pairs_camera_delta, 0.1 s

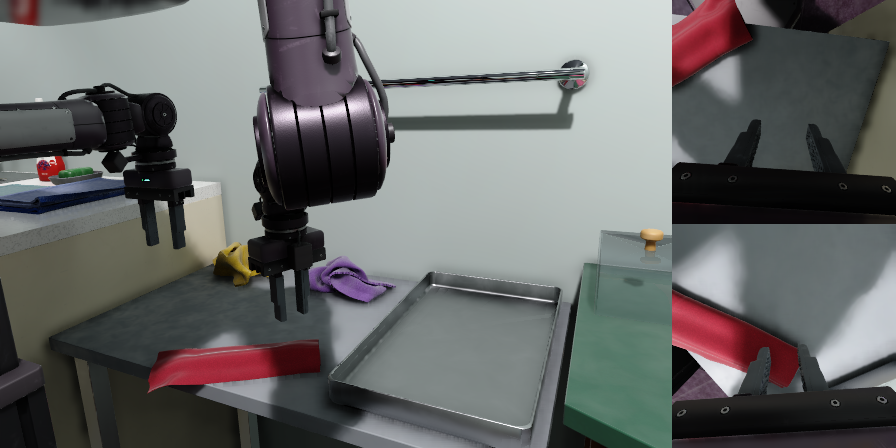R -70 133 781, 4 97 25, 79 -19 59, 30. L -291 27 851, 4 97 24, -89 -7 44, 50. Base. Camera 1104, -4 -97 -25

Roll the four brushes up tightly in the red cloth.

R: position x=-20 y=+5 z=-12 rotation rx=+0.3 ry=+7.3 rz=+1.8 | L: position x=+0 y=+0 z=+0 | base forward=+0 left=+0 turn_left=+0.0
